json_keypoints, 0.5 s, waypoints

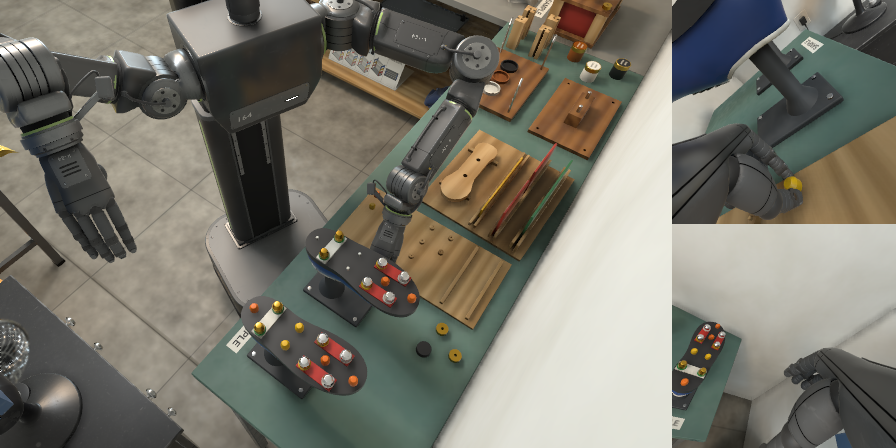R 434 -368 476, 0 0 -100, 100 0 0, 81, tips 13 -10 103, 18 89 104, 3 90 105, -11 90 102, -24 88 86. L 470 78 23, 0 0 -100, -56 83 0, 4, tips 13 -28 105, 13 -51 107, 6 -37 56, -8 -34 50, -18 -34 45. Base. Camera 891 -315 1015, -47 30 -83, 52 85 2
{"right": {"points": [433.9, -368.3, 595.9, 383.4, -368.1, 476.0, 484.0, -368.1, 475.8], "thumb": [12.5, -10.4, 103.3], "index": [17.8, 89.0, 104.3], "middle": [3.3, 89.6, 105.3], "ring": [-10.6, 89.9, 102.2], "little": [-23.7, 87.8, 85.8]}, "left": {"points": [470.3, 77.3, 142.9, 463.4, 87.4, 23.0, 476.7, 67.8, 22.9], "thumb": [12.6, -27.7, 104.8], "index": [13.3, -50.8, 106.7], "middle": [5.6, -37.2, 56.3], "ring": [-8.2, -34.5, 50.2], "little": [-18.2, -34.1, 45.4]}, "base": [0.0, 0.0, 0.000]}

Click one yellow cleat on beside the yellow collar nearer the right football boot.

{"right": {"points": [433.8, -367.9, 596.2, 383.2, -367.7, 476.4, 483.8, -367.7, 476.1]}, "left": {"points": [475.9, 65.4, 344.2, 470.0, 74.1, 224.2, 481.2, 57.5, 224.1], "thumb": [13.7, -35.6, 102.8], "index": [14.7, -40.6, 103.7], "middle": [5.6, -37.1, 56.8], "ring": [-8.2, -34.6, 50.1], "little": [-18.0, -34.1, 45.2]}, "base": [-0.1, 0.0, 0.001]}
